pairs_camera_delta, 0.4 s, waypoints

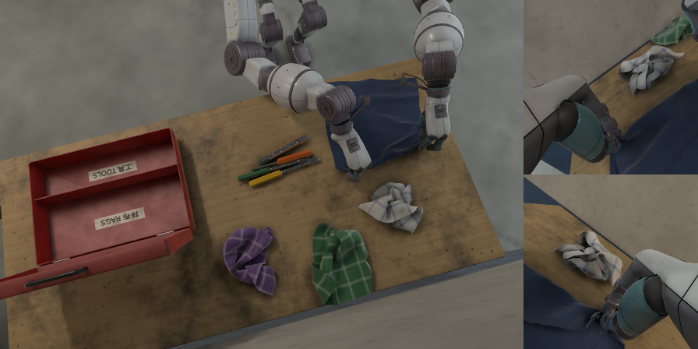R 293 -6 1236, 11 50 86, 34 80 -50, 0, tips 21 42 153, 30 59 154, 6 57 153. L 520 -96 1247, 8 52 85, -15 -84 52, 0, tips 22 -45 153, 31 -61 154, 8 -58 153. Base. Camera 2020, -4 -29 -96

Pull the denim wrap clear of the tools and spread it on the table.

R: position x=+6 y=+14 z=-1 rotation rx=+2.5 ry=-1.1 rz=+0.2 thumb thumb_x=+4 thumb_y=+31 thumb_z=-12 index index_x=-2 index_y=-19 index_z=-9 middle middle_x=+1 middle_y=-7 middle_z=-4 | L: position x=+3 y=+5 z=+3 rotation rx=+3.0 ry=-0.5 rz=+0.0 thumb thumb_x=+4 thumb_y=-33 thumb_z=-14 index index_x=-3 index_y=+21 index_z=-10 middle middle_x=-1 middle_y=+8 middle_z=-4
